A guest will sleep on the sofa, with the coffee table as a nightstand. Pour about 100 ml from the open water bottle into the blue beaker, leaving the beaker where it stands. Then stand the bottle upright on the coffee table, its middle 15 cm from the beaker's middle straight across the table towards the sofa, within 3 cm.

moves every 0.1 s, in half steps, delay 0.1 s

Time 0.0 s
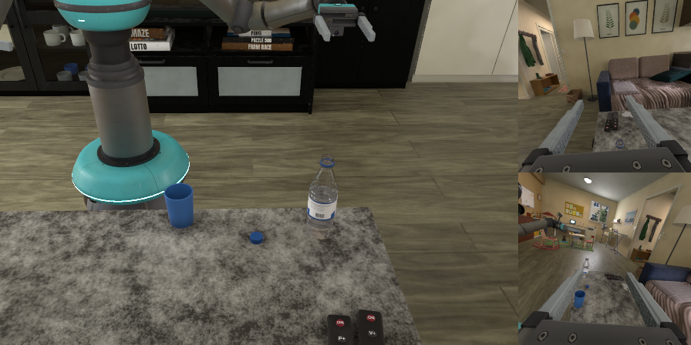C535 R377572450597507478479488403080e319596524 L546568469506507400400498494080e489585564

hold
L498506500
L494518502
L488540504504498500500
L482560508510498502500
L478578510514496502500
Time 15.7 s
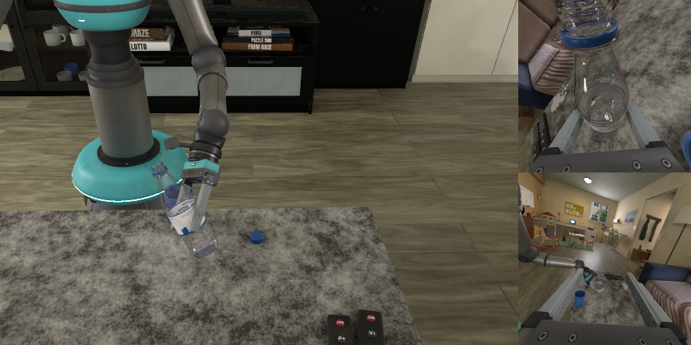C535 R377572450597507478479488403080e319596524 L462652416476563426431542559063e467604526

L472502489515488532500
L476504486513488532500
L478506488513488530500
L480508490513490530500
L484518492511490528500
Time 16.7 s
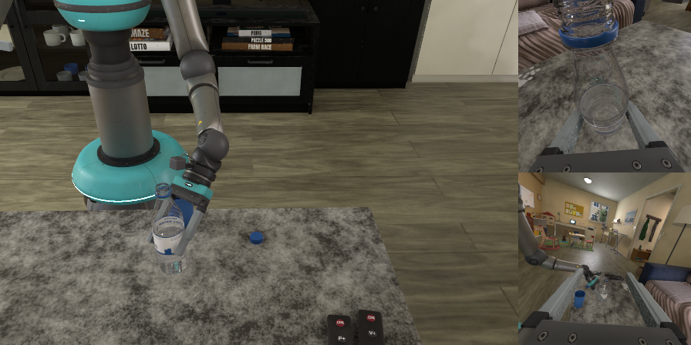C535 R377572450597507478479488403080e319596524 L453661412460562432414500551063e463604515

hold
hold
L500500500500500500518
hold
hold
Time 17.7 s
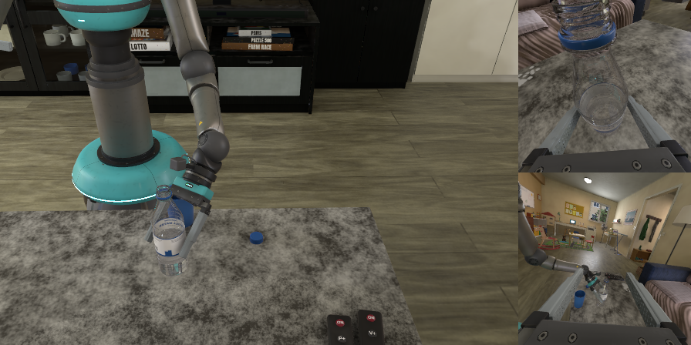C535 R377572450597507478479488403080e319596524 L454660413460562432414500551080e463604517

L523466536e513506542
L527456543
L529450547
L531446549
L531442549
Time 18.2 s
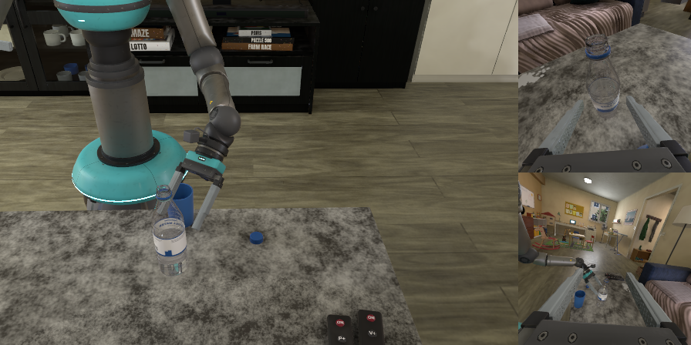C535 R377572450597507478479488403080e319596524 L461648425461562432414500551080e469604531

L527440543
L523442538e519490536
L517454528
L510472518
L504486506
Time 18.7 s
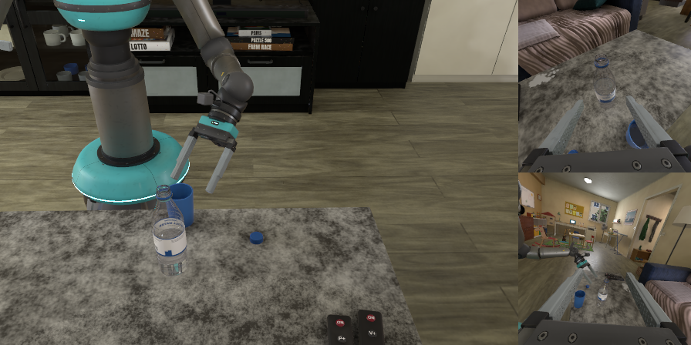C535 R377572450597507478479488403080e319596524 L466634434460562433414500551080e474602540

hold
hold
hold
hold
hold
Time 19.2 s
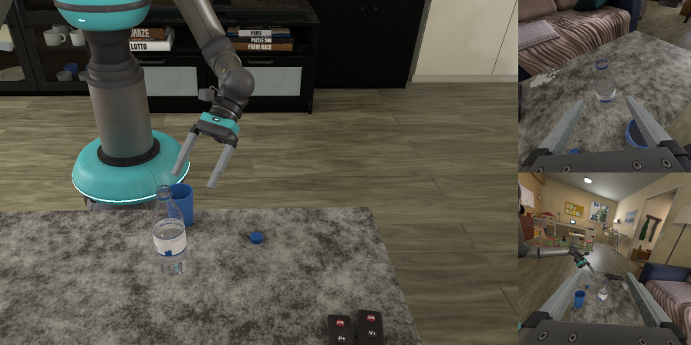C535 R377572450597507478479488403080e319596524 L466634434460562433414500551080e474602540

hold
hold
hold
hold
hold
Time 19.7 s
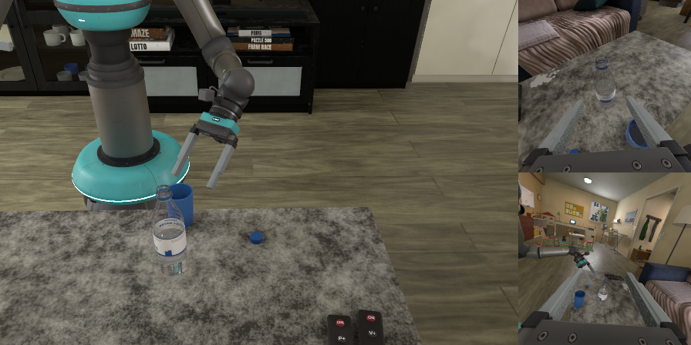C535 R377572450597507478479488403080e319596524 L466634434460562433414500551080e474602540

hold
hold
hold
hold
hold
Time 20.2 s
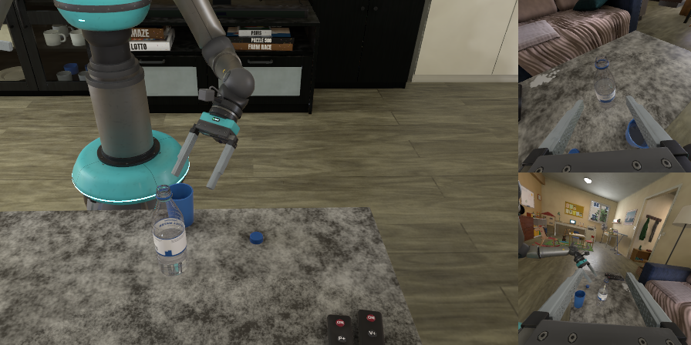C535 R377572450597507478479488403080e319596524 L466634434460562433414500551080e474602540

done
